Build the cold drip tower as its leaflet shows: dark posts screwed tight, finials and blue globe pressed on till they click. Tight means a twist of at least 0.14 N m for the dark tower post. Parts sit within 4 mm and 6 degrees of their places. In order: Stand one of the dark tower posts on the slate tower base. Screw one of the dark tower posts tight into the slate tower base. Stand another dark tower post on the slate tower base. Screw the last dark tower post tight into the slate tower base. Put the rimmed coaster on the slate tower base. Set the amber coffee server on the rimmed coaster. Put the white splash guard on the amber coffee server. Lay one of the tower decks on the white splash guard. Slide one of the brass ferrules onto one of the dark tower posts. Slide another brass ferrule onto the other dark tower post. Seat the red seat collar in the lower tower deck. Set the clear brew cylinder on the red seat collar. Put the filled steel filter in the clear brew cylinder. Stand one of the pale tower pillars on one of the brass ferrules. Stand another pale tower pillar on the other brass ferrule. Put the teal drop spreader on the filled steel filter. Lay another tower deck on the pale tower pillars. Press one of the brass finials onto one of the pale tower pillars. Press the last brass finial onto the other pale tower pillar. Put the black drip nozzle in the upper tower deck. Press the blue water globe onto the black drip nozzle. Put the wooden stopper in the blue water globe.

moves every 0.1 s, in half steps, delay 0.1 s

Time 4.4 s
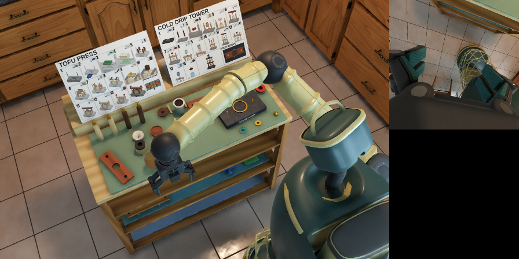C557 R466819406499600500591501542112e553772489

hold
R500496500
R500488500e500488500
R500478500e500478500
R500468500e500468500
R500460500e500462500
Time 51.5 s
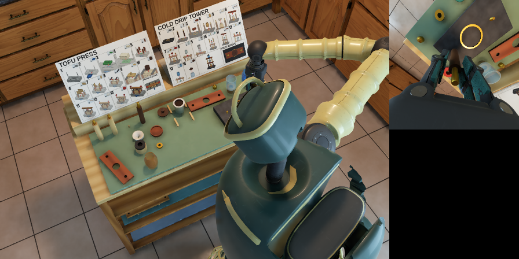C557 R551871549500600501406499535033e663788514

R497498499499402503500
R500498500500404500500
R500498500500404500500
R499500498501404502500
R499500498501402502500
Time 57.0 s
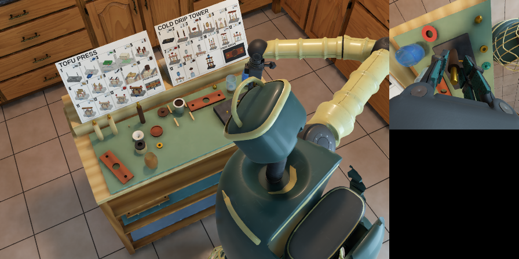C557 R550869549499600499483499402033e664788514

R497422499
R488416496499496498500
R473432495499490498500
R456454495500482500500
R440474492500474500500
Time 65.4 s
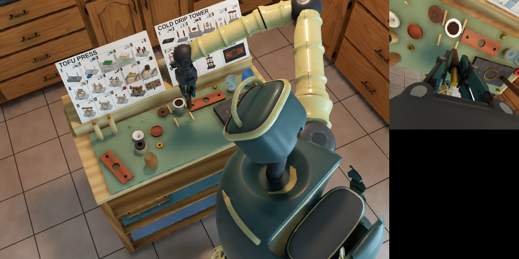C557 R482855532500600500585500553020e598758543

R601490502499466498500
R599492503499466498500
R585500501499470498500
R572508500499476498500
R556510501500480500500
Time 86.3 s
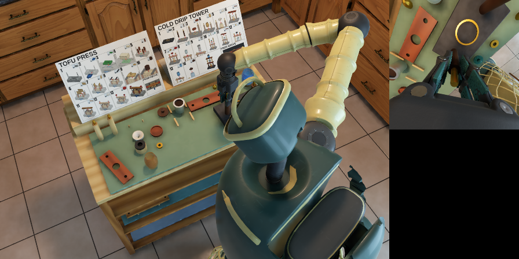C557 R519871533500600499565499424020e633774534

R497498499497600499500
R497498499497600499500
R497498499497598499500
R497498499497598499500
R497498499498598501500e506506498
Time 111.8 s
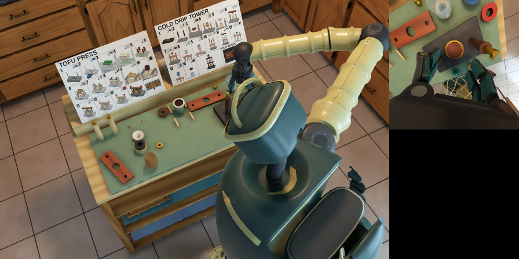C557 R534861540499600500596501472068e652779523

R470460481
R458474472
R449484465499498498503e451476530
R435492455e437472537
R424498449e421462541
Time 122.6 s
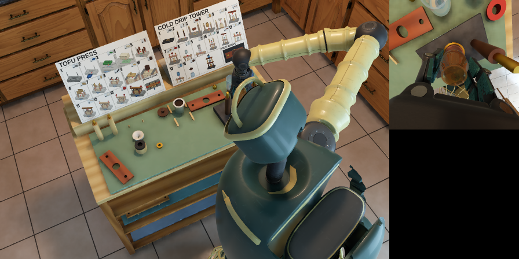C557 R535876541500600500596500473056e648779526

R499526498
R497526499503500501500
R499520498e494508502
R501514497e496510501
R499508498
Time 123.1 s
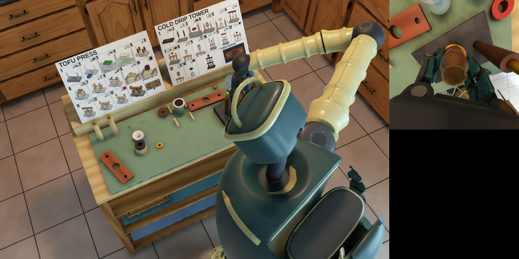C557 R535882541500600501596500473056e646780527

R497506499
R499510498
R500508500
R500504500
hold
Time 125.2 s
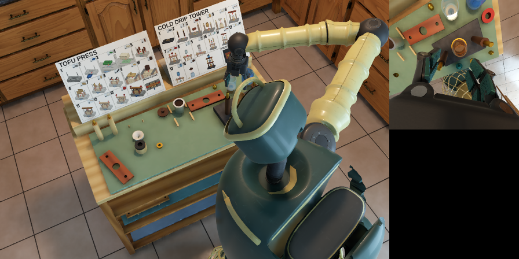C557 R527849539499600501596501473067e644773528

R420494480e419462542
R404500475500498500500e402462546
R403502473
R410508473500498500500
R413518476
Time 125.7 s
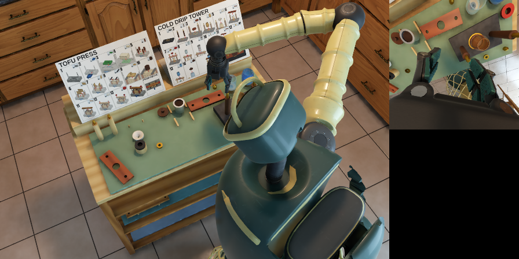C557 R504848533501600501597500475067e618762538

R411528477499498503500
R406534476499496503500
R401536472501496502503e387498522
R401536472e387504517
R403536473e391506511
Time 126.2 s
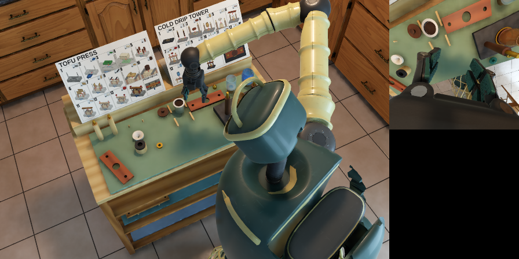C557 R478857526501600501597500477070e586759544

R404536475499498503500e394510506
R404538475e390516501
R402536476501498502500e395516497
R399536474501498502500e388520491
R401538474501498502500e393524487
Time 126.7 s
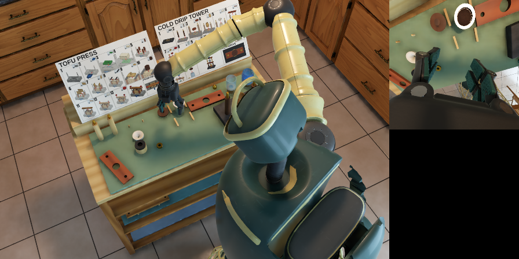C557 R451867518501600500598499479070e555763544

R403538473501498502500e398526483
R401536474501498502500e399530479
R404536475501496502500
R406538474
R423542481
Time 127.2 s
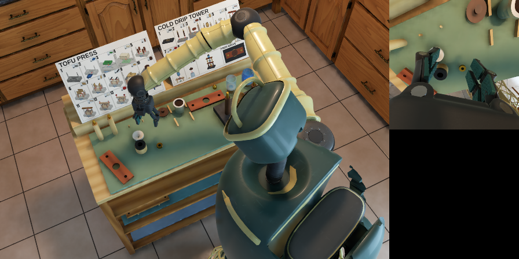C557 R425878511501600500598499481070e527771537

R449548488
R475544496
R491534499
R498518501
R500510500
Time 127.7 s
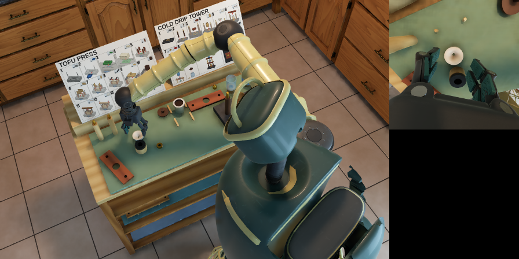C557 R415888508500600500598500481070e519778534

R503506501
R503502501
hold
hold
hold
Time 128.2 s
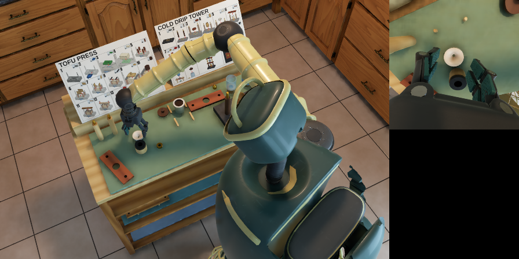C557 R415889508500600500598500481070e519778534

R501512502
R501526504
R501534502
R498532501
R499526498
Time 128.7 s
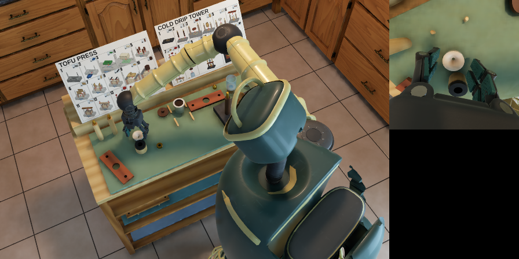C557 R415896509500600500598500481070e518782533

R499516498
R500508500
R500504500
hold
hold
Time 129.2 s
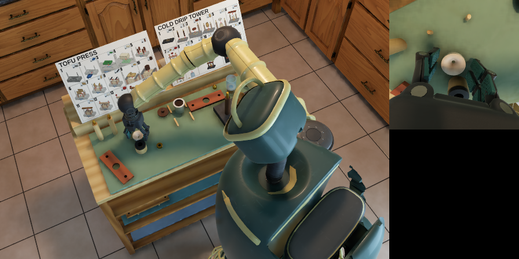C557 R415899509500600500598500481070e517783533

R500500500500500500473
hold
hold
hold
hold
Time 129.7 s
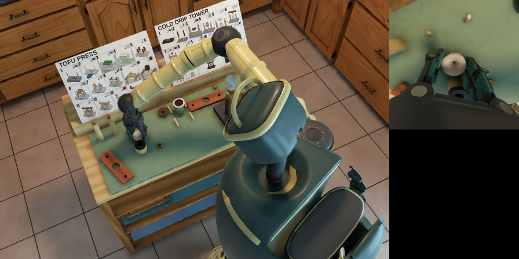C557 R415899509500600500598500481049e518783533

R499498498500500500492
hold
hold
R500500500
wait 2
R500484500
R500464500
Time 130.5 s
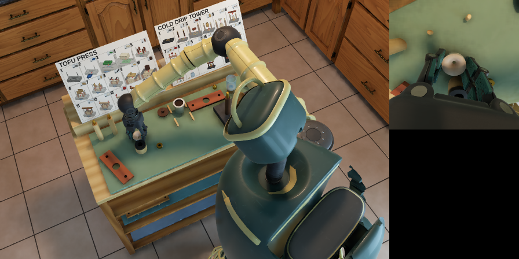C557 R415899509500600500598500481048e518783533

R502446499
R504438499
R504454501
R510474503
R524484506
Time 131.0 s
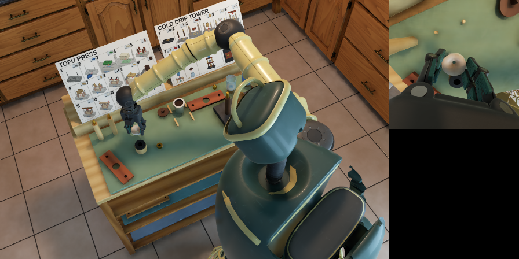C557 R416886509500600500598500481048e521775535

R538480510
R552474513
R561468516
R571462519499502498500
R582462522e585480523
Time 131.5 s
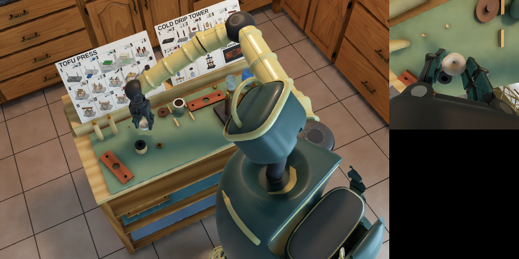C557 R429878513500600500598501481048e537768540

R587462524499502498500
R592462526
R594462526499502498500
R596462525499502498500
R596462525499502498500
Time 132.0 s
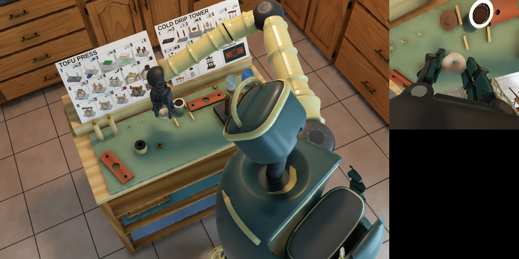C557 R454868520500600500598500479048e565762545

R594462526499502498500
R594462526499502498500
R594462526499502498500
R594462526e612504487
R594462526499502498500
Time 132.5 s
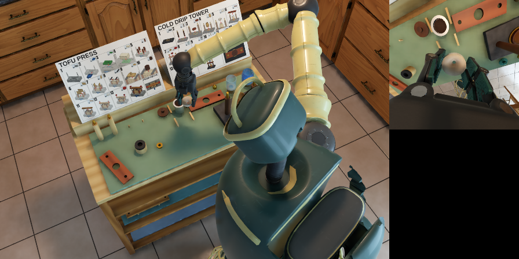C557 R480857527499600500597501477048e596760543

R594464526499504498500
R594466526
R596476525501502497500
R596486525
R588498526499502498500
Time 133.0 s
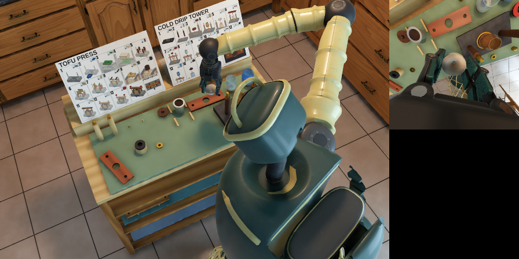C557 R507849535499600500597501475048e627765536

R581506524499502498500
R576510522
R571508519501502497500
R558516513
R542524510
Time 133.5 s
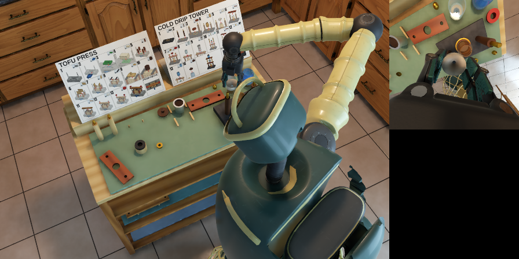C557 R528851541500600500596500473048e647775526

R531526508
R524524506
R516520503500502500500
R509516501
R502512499
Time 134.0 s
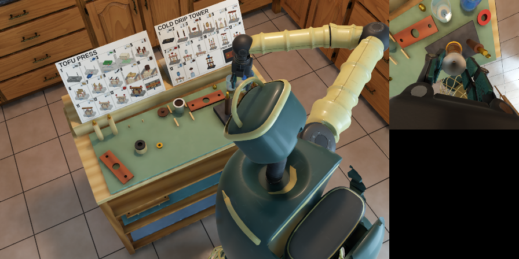C557 R535858543500600500596500472048e652779523

R497510499
hold
R500500500
hold
hold
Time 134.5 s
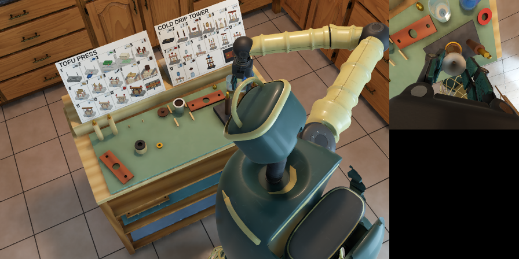C557 R536860543500600499596500472048e652779523

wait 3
R497498497
hold
R499498498
hold
hold
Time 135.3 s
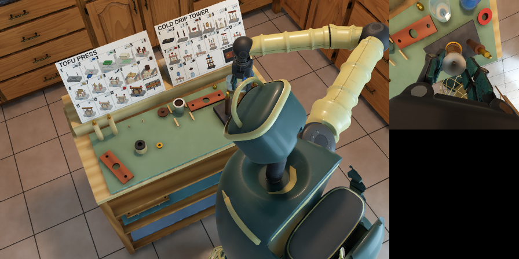C557 R535860543500600500596500472048e652779523

hold
hold
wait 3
R499508496
R497518492503500501500
R497526491
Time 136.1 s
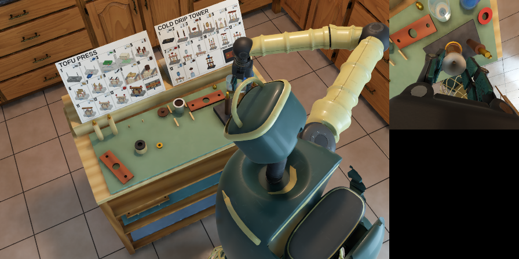C557 R535862542500600500596500472048e651779524

R497532491501500502500
R497532492
R499526496
R499516498
R500510500
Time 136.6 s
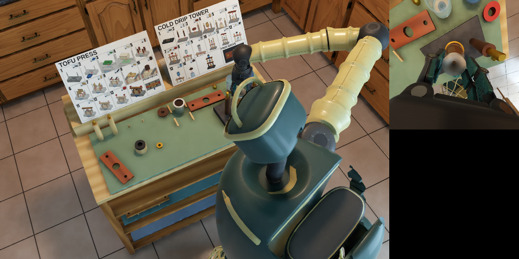C557 R535869541499600500596501472048e650779525

R500508500
R499510498
R499512498
R499510498
hold
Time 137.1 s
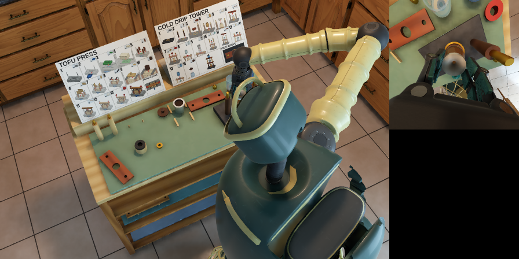C557 R535872541499600500596501473048e649779525

R499500498
hold
hold
R500500500500500500512
hold
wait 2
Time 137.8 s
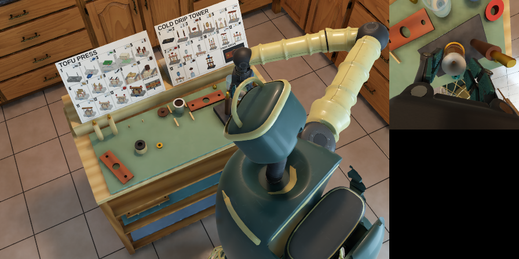C557 R535873541499600500596501473061e649779525

R497490499
R496474499
R486450503500506500503
R471428508500518500500
R454416514499526498505e467472520
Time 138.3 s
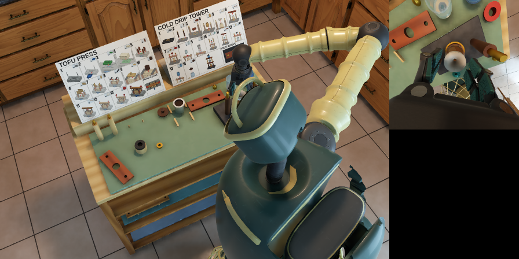C557 R533865542499600500595501469064e648777526

R443412518499528498500e454466527
R444426520500530500500
R448452516500534500500
R450476516499536498506
R445492518499536498500
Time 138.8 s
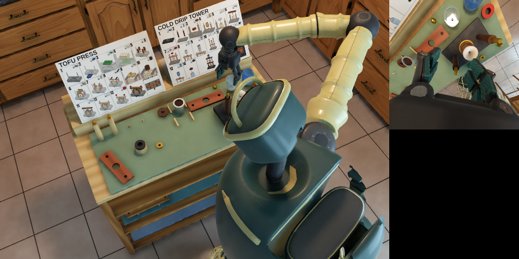C557 R519846546499600500581501442071e635768532

R443514518500536500500
R449538518500534500500
R453560517500532500500
R448578516501530502500
R445588518501530502503
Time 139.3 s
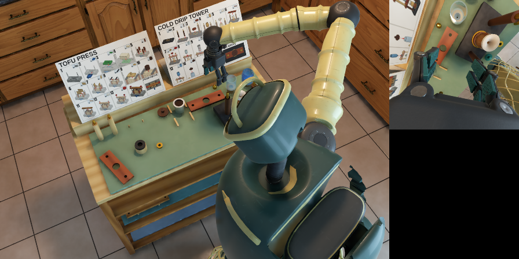C557 R504855552501600500558499419073e616764540

R447590519500532500500
R460582514503524501500
R479570506503512501500e466528512
R492552501e479526507
R498536501501500502500
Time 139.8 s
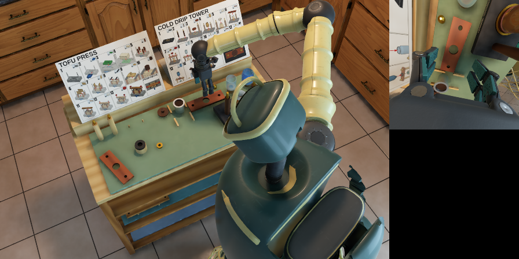C557 R493877555501600499540499408076e601770544

R498520501
R499510498
R501504497
R502500499
hold
